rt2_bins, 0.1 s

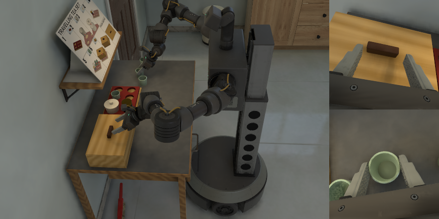R 565 -267 806, 64 1 -77, 1 -100 0, 51. L 572 332 914, 82 0 -57, 1 -100 0, 72. Base. Camera 147 1449 2083, 12 -72 -68, -99 -10 -6

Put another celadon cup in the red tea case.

0 128 128 129 128 128 128 142 128 128 128 128 128 128 88 128 128 128
